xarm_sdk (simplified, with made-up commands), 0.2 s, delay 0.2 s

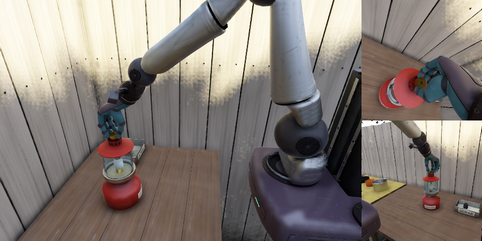R 576 -98 1094, -1 1 -100, 97 -26 -1, 21, tips 15 30 123, 21 66 125, 3 67 125, -13 62 122, -28 63 110. Base. Camera 311 483 1457, 8 -88 -46, -100 -9 1
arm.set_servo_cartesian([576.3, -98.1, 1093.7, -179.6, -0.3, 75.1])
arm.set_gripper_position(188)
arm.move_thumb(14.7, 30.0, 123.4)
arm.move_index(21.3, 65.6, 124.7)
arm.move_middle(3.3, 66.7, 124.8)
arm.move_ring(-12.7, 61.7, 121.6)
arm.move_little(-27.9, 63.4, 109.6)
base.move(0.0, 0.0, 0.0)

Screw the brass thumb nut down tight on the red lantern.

arm.set_servo_cartesian([579.6, -96.9, 1093.8, -179.9, -0.1, 40.2])
arm.set_gripper_position(55)
arm.move_thumb(18.3, 54.5, 113.3)
arm.move_index(20.3, 50.3, 119.8)
arm.move_middle(4.1, 58.0, 121.7)
base.move(-0.1, -0.1, 0.0)
